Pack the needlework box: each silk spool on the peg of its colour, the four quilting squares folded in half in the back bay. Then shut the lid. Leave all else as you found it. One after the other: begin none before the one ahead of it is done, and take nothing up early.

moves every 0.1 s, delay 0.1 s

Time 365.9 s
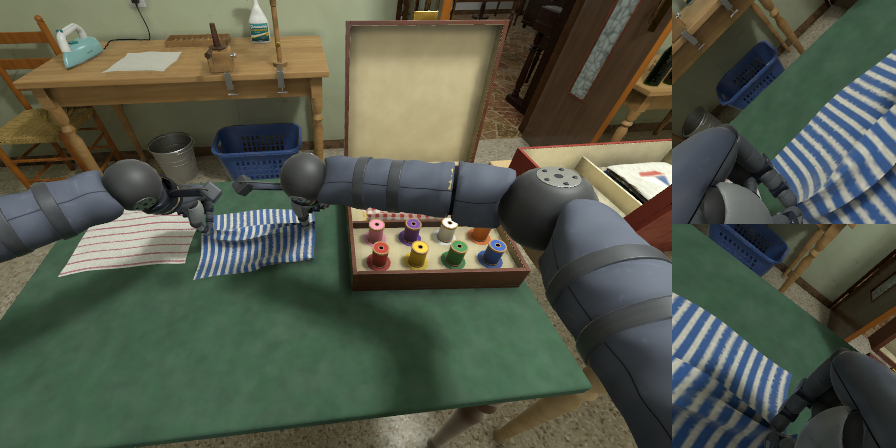C546 R482615368500600499497501600000t515539623i517553624m507545563r490543556l478541551e558556314 L430615363500600500497500400000t516461623i517446624m506455563r490457556l478458551e373560281 E502545

hold
hold
R500497500 L500497500
R500493500 L500493500
R500488500501499500500 L500487499501500500500
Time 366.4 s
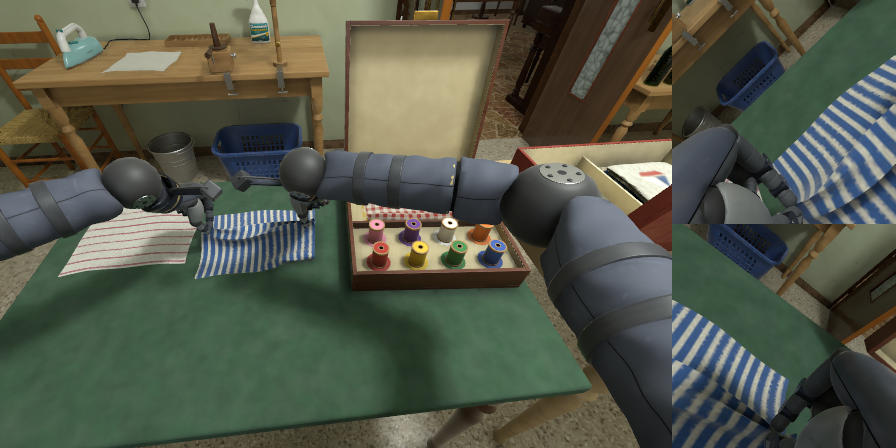C546 R482613368500600499497501600000t515539623i517553624m507545563r490543556l478541551e558555314 L430613363500600500497500400000t516461623i517446624m506455563r490457556l478458551e373559281 E502545

R500483500 L500483499
R500479500501499500500 L500480500
R500478500502499500500 L500478500501500500500
R501476500 L500475500
R501474500502500500500 L500474499502500500500
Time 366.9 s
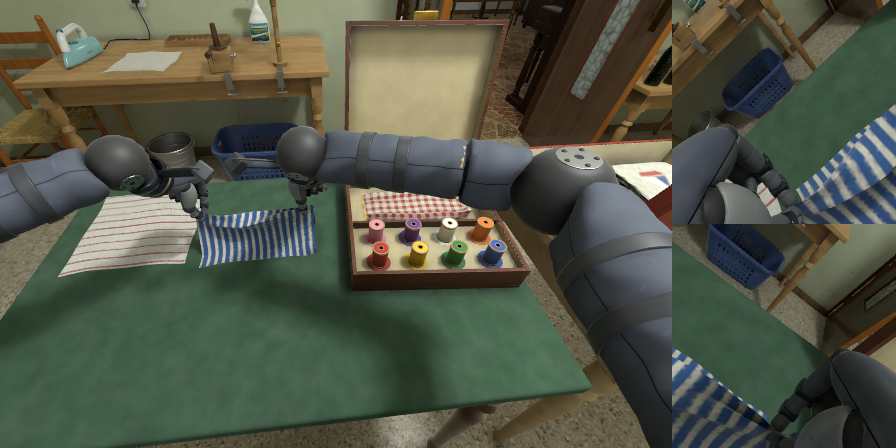C546 R482602369500600502495498600000t515539623i517553624m507545563r490543556l478541551e560550314 L430602363500600502497502400000t516461623i517446624m506455563r490457556l478458551e372556280 E502545

R500472500503500500500 L501473499
R500472499503500500500e503490499 L500472499502500500500
R501471500503500500500 L501471500503500500500
R503472501503500500500 L503471501504500500500
R504471502503499501500e502492500 L505471502503500500500e502489503
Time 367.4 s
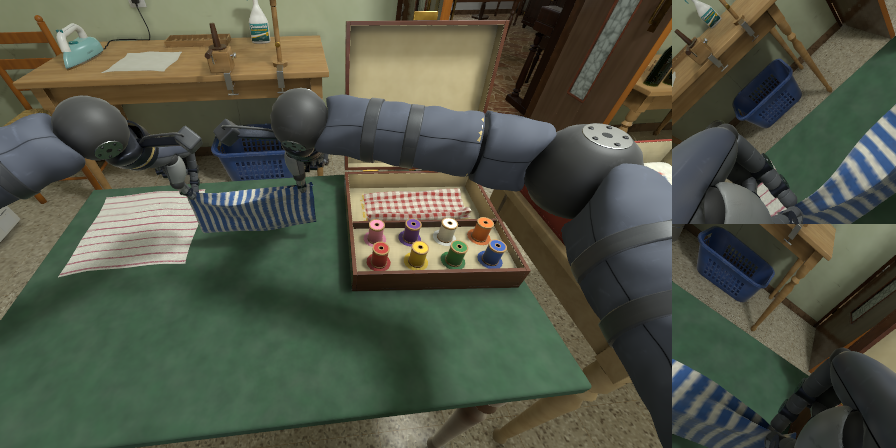C546 R483587369500600508495492600000t515539623i517553624m507545563r490543556l478541551e561543314 L431587364500600508497508400000t516461623i517446624m506455563r490457556l478458551e372552280 E502545

R506471502503499501500e506486498 L506472503503500500500
R507473503504499500500 L507473503504500500500
R507476503504499500500 L507476503503500500500
R504483502 L504482502502500500500
R503489502501500500500 L503489502502500500500
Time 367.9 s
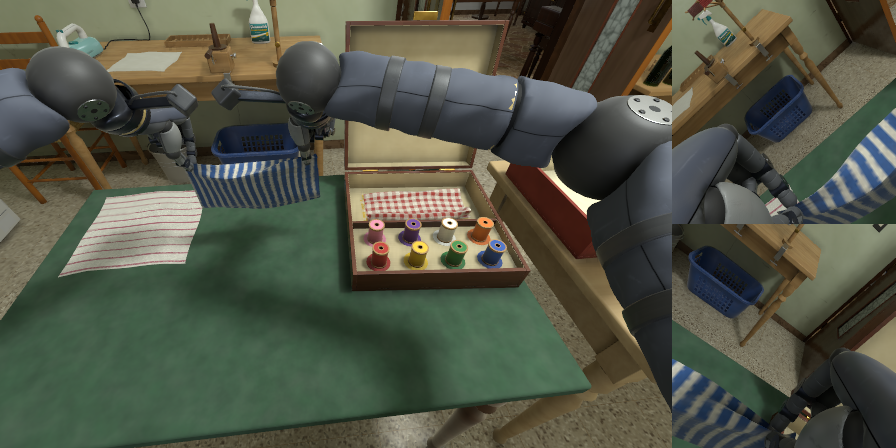C546 R486574371499599513493487599000t515539623i517553624m507545563r490543556l478541551e564536313 L434574365500599513497513401000t516461623i517446624m506455563r490457556l478458551e374548282 E502545

R502495501
hold
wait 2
R503500501 L503500501
R508500503 L508500503500501500500
R515501506501500500500 L515500507
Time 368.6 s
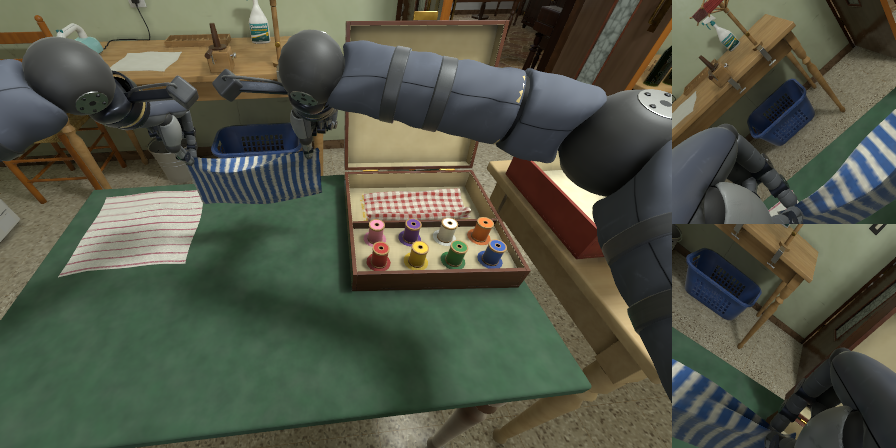C546 R487572371500599514493486599000t515539623i517553624m507545563r490543556l478541551e566536312 L435572366501599514497514401000t516461623i517446624m506455563r490457556l478458551e375548284 E502545

R522501508501501500500 L522501511501501500500
R529501511501501500500 L529502514501502500500
R533502512501501500500 L533502515502502500500e519497522
R535502513501502501500 L535502516
R536502513502502500500 L535501516502502500500
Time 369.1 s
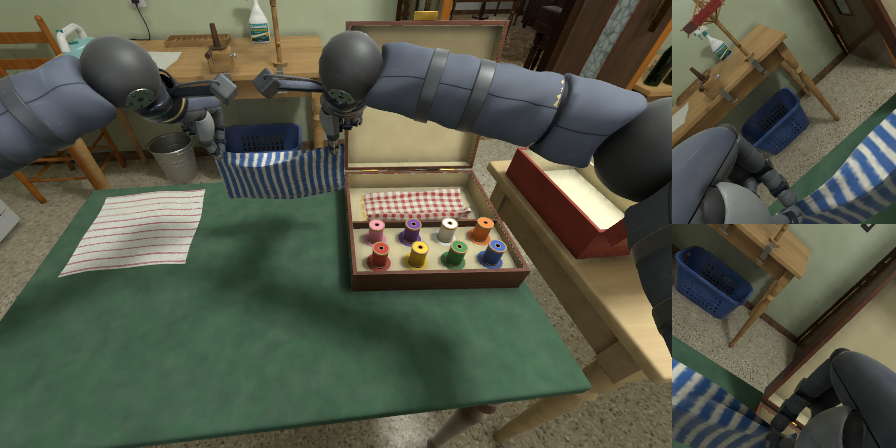C546 R501574377500599516495484599000t515539623i517553624m507545563r490543556l478541551e578537310 L449574373501599516494516401000t516461623i517446624m506455563r490457556l478458551e385547295 E502545

R536502513502501500500 L536502517
R536502514501501500500 L535502517502502500500
R536502514501501500500 L536502516
R536502513502501500500 L536502516502501500500e530497519
R536502513502501500500 L536502515502501499500e528497516
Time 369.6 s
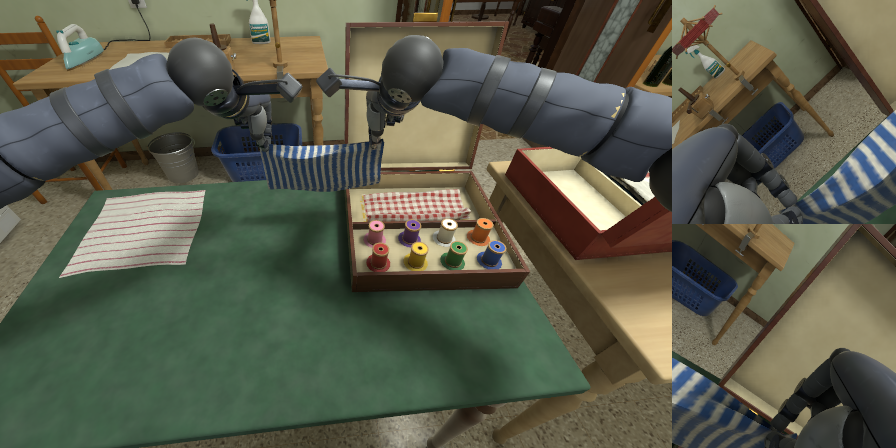C546 R521575384500598518498482598000t515539623i517553624m507545563r490543556l478541551e590540305 L469575382501598518491518402000t516461623i517446624m506455563r490457556l478458551e401547307 E502545

R537502513502501500500 L536501514502501499500
R537501513 L536502513502501500500
R537502513502500500500 L536503513502500500500
R537502513502500500500 L537502513502500500500
R537503512502500500500 L537502512502500500500
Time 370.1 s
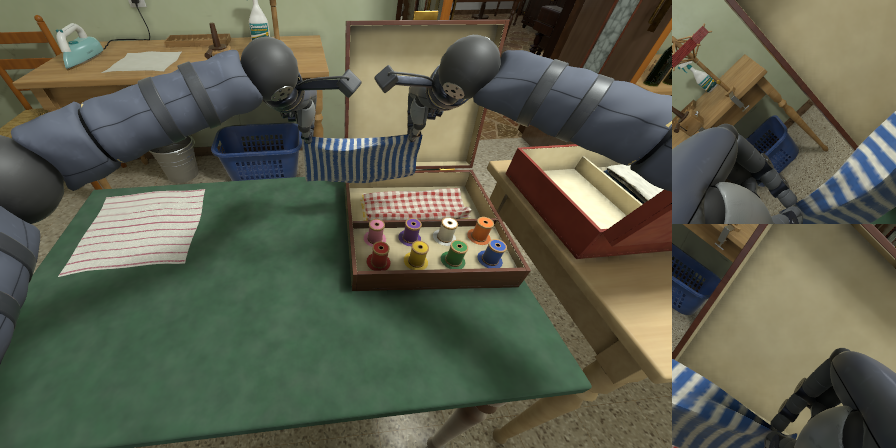C546 R541575392500598522498478598000t515539623i517553624m507545563r490543556l478541551e600542300 L489575390502598521490521403000t516461623i517446624m506455563r490457556l478458551e419547315 E502545

R537503513502500500500 L537503512503500499500e534497508
R536503513502500500500 L536503513e536498507
R534503512502500500500 L534503513502500500500e538501506
R532505512502500500500 L532505512502500500500e535502503
R528508512 L528509511502500500500
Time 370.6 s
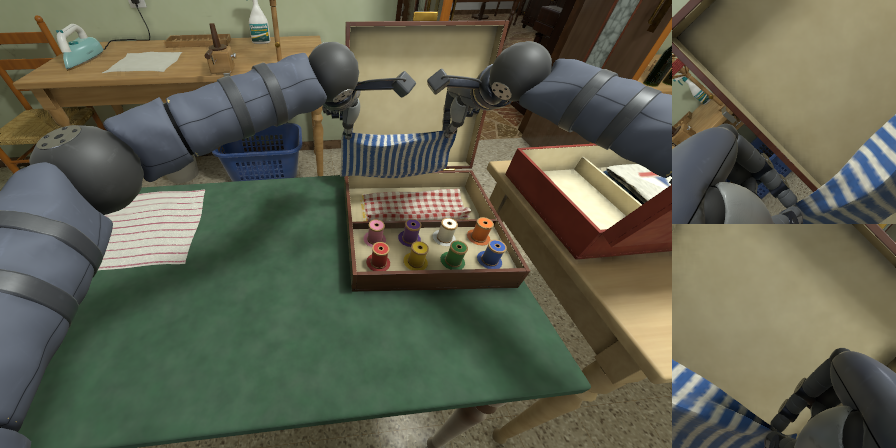C546 R560577399500597525498475597000t515539623i517553624m507545563r490543556l478541551e606546296 L509578397502597524490524404000t516461623i517446624m506455563r490457556l478458551e438547318 E502545

R523510511 L523510511
R517512509 L517513509
R512515507 L511515507
R507516505 L507516505
R503516504 L504516504500500500500
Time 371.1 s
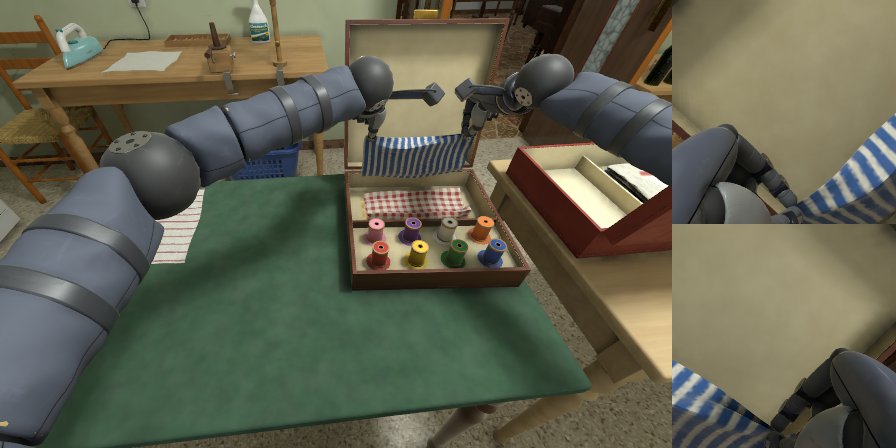C546 R571583404500597525498475597000t515539623i517553624m507545563r490543556l478541551e607549296 L519584402502597525490525404000t516461623i517446624m506455563r490457556l478458551e450550318 E502545

R501515502499500500500 L502515502499500500500
R500512501 L500512501
R500508501 L499507501
R500505500 L499505500
hold
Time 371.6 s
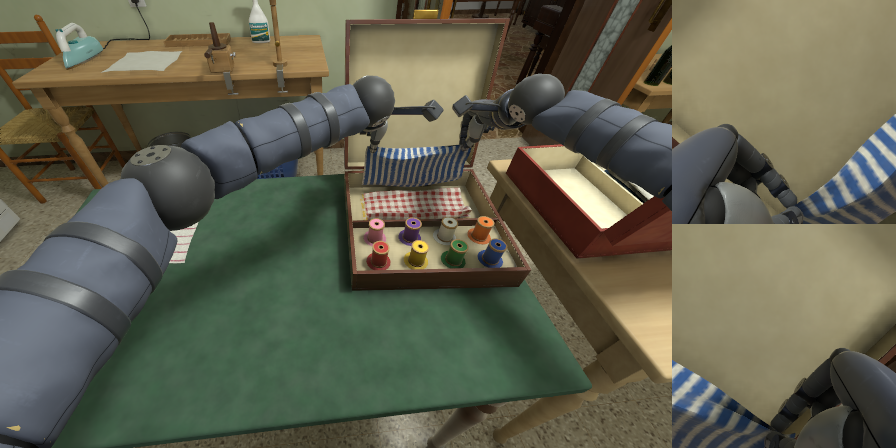C546 R571590405500597525498475597000t515539623i517553624m507545563r490543556l478541551e606551296 L519590403502597525490525404000t516461623i517446624m506455563r490457556l478458551e451553318 E502545

hold
L500499500
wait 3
R500502499499500500500 L500502499499500500500
R500504497 L500505497
R500509494498500500500 L500509494498500500500
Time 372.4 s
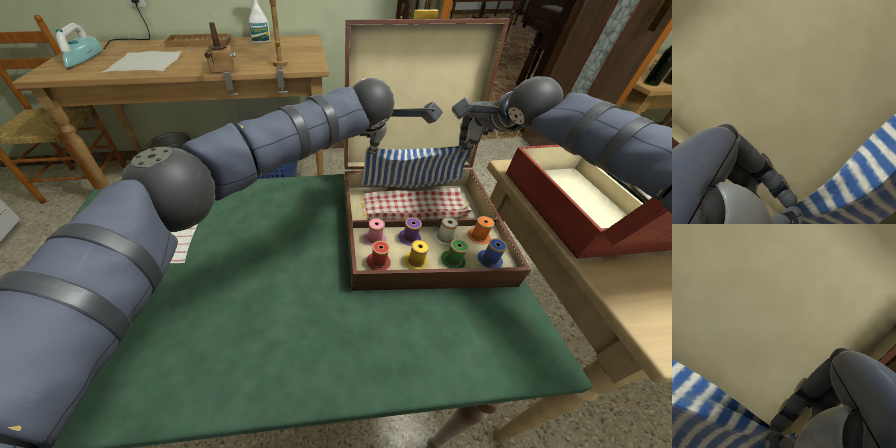C546 R572591405499597524498476597000t515539623i517553624m507545563r490543556l478541551e607551296 L519591403502597524490524403000t516461623i517446624m506455563r490457556l478458551e451554318 E502545

R500512492497500500500 L500512492497500500500
R500514490496500500500 L500514489496500500500
R500515488496500500500 L500515487496500501500e495502500
R500516487495500500500 L501516485495500501500
R501516486495500500500 L501516483495500500500
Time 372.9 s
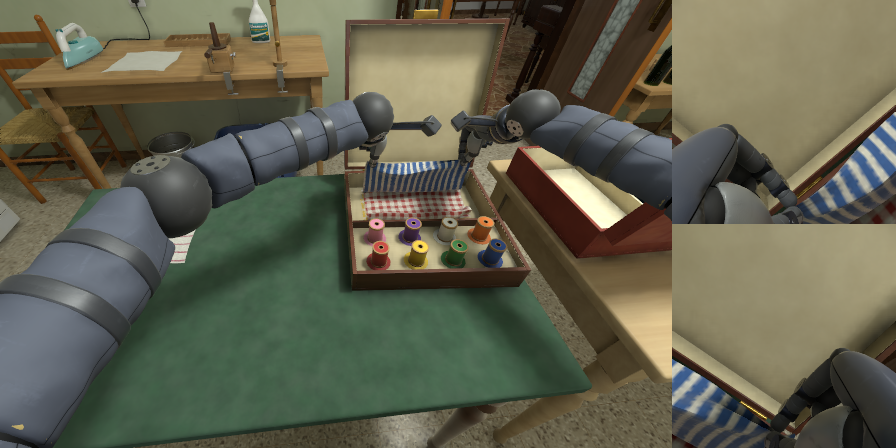C546 R572599399500598518498482598000t515539623i517553624m507545563r490543556l478541551e609554294 L520599397502598518490518402000t516461623i517446624m506455563r490457556l478458551e449556318 E502545

R501516484495500500500 L501517482495500500500
R500516483495500500500 L500516482495500501500
R500516483495500500500 L501515481495500501500
R501515483495500500500 L501514481495500501500
R500513483495500500500 L500513483495500500500
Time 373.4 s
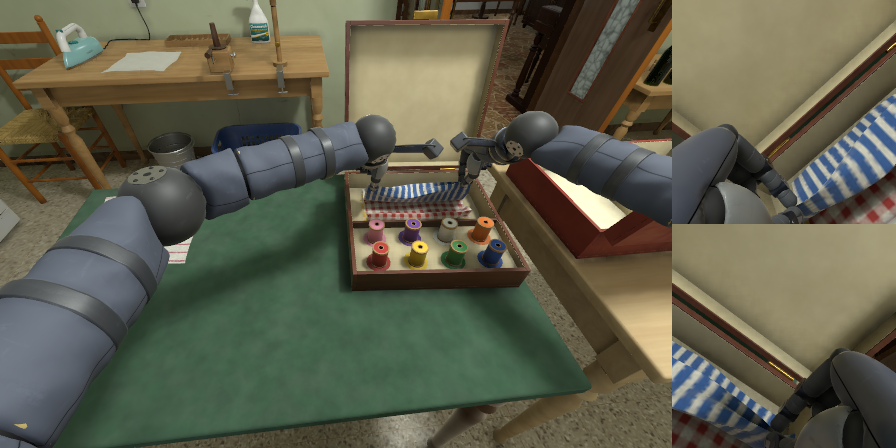C546 R572608390500600508499492600000t515539623i517553624m507545563r490543556l478541551e612556291 L520608387501600509490509401000t516461623i517446624m506455563r490457556l478458551e446561318 E502545

R500511484495500500500 L500512484495500500500
R500510486495500500500 L500510484495500501500
R500509487495500500500 L501509485495500501500
R501507490496500500500 L501507489496500500500
R501504493 L501504494
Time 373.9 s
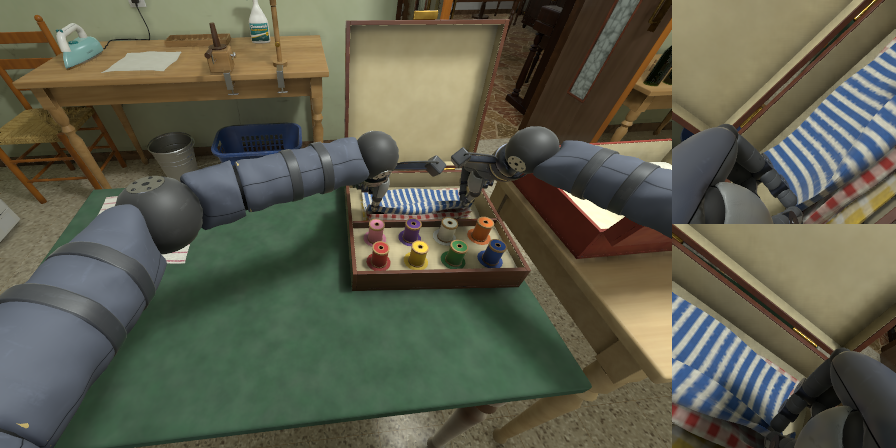C546 R572613382500600499499501600000t515539623i517553624m507545563r490543556l478541551e614557289 L520614378500600500490500401000t516461623i517446624m506455563r490457556l478458551e445563318 E502545

L500502497499500500500
hold
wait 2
Rt501508497i501493497m500500501r500500501l500500501 Lt500493498i501506498m500500501
Rt500501499i500500499m500500502r500499502l500500503 Lt500500499i500499500m500500502r500500503l501501503
Rt500493501i499508501m500499506r500499505l501498507 Lt500507501i499492501m500501506r500502508l501503505
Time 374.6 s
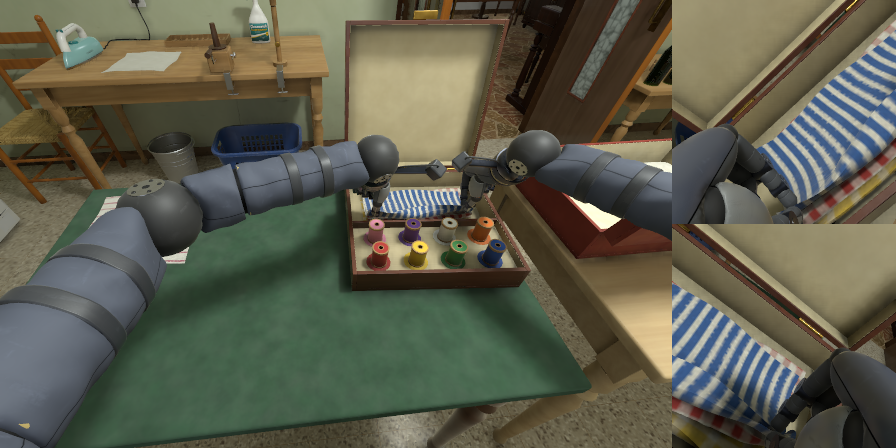C546 R572614381500600499499501600000t515539623i517554624m507545563r490543557l478541551e615557288 L520614377500600498490498401000t516461623i517446624m506455563r490457556l478458551e444564318 E502545

Rt500490501i499510501m499499510r500498505l500499505 Lt499510502i498490502m500501510r500501506l500501504
Ri499509501 Li499491501l500501502
Rm500500505r500500502l500500502 Lm500500505r500500502l500500502
Rr500500502 Li500499500r500500502
Rr500500502 Ll500500502
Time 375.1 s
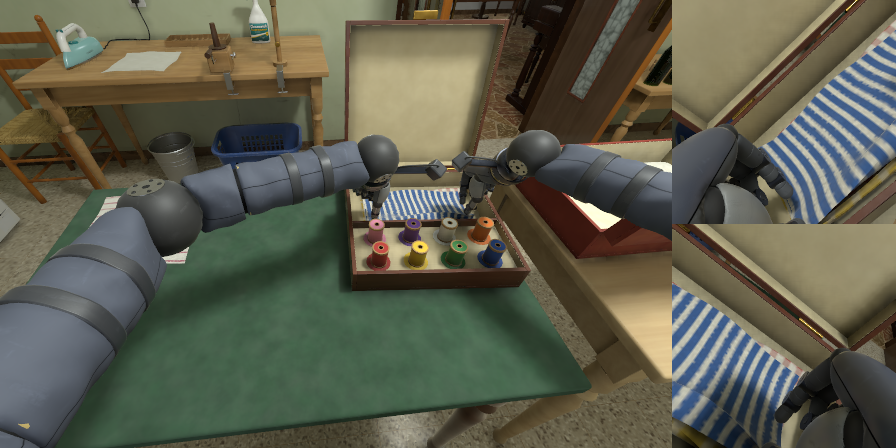C546 R572614381500600499498501600010t515529624i516564625m507544574r490541563l478540558e615557288 L520614377500600498490498401010t515471625i515435625m506456574r490459564l478460558e444564318 E502545

Rr500500502 Lr500500501
Rr500500502l501500501 Lr500501501l501500501
Ll501500501
Rr500499501l501499501 Lr500501501
Rr500499501
R500498500t500498500i500502500 L500498500t501502500i500498500
R500495500 L500494500
R500488500 L500487500e499490501
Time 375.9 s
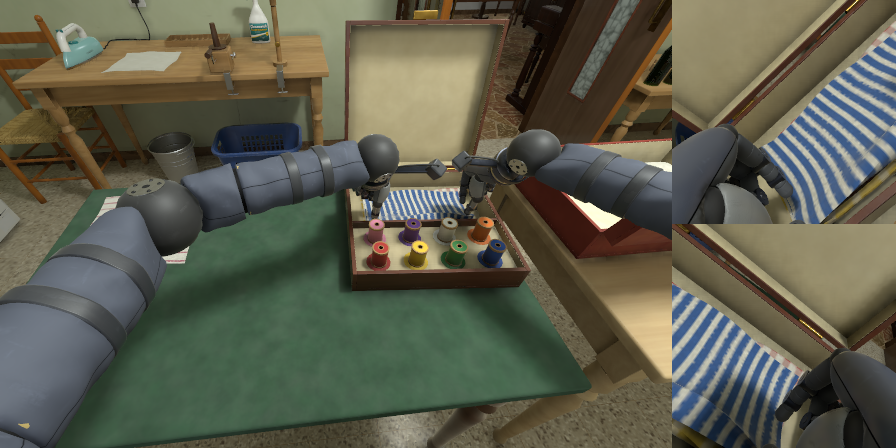C546 R572613381500600499498501600012t515528624i516566625m507544574r490540566l479539560e615556288 L520613377500600498490498401012t515472625i515434626m506456574r490460566l479461559e444563318 E502545

R500480500 L500480500501500500500
R498474500501500499500 L497475501
R495472501 L494473502501501500500
R489472501501501500500 L488472505
R481474500501502500500 L480473508500502500500
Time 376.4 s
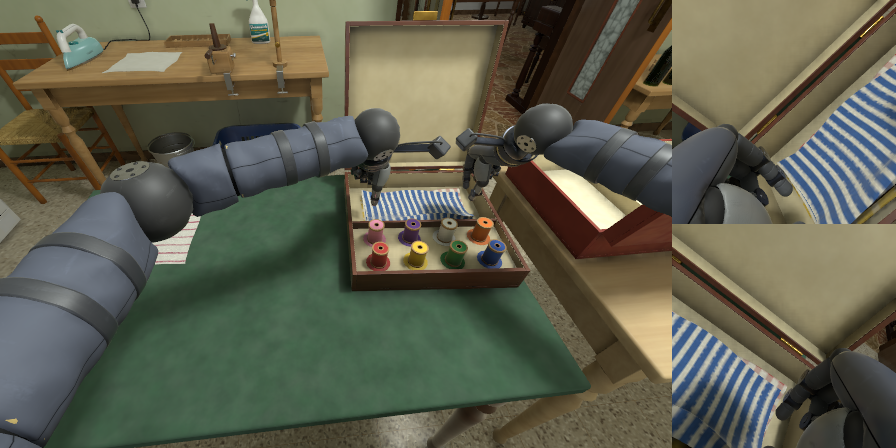C546 R570600381500600500499500600013t515527624i516566625m507544574r490540566l479539560e614552289 L518601378500600500489500401013t515473625i516434626m506456574r490460566l479461559e442557318 E502545

R473477500500503500500 L472477510500503500500
R467482501500505500500 L465483513500504500500e471490498
R462489503500506500500 L461490515500505500500
R458496504499507500500 L459495517500506500500
R456499504500507500500 L458499518500507500500
